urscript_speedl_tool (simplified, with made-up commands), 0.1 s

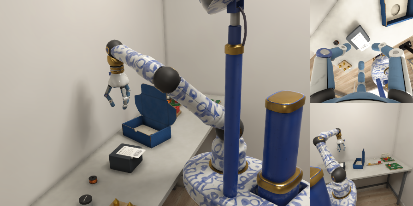R -184 549 1387, 1 100 2, 100 -1 -6, 58, tips 0 -37 146, 32 18 147, -32 18 146. Base. Camera 1691, -2 37 93, 100 6 0

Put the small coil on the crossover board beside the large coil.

speedl(in_tool([-0.184, -0.147, 0.119, 0.02, -0.02, -0.06]), a=5)
rq_move(151)
set_thumb([0.000, 0.000, 0.000])
set_index([0.000, 0.000, 0.000])
set_middle([0.000, 0.000, 0.000])
set_base([0.000, 0.000, 0.00])
